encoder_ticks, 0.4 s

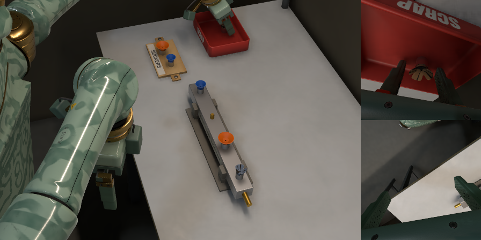R joints 140 28 -91 107 -93 117 -139, 403 -84 259, 0 0 -100, 0 100 0, 110. L joints 95 76 -86 71 98 -76 49, 566 638 27, 36 22 -91, -50 87 2, 50. Torso joints 222. Base. Camera 561 -595 992, -7 66 -75, 99 11 1
3646,2366,1011,3270,988,3384,471,110,3134,2909,1072,2852,3167,1188,2604,50,222,0,0,2048

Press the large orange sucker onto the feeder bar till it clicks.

3646,2366,1011,3270,988,3384,472,110,3165,2921,1090,2876,3182,1126,2627,50,222,0,0,2048
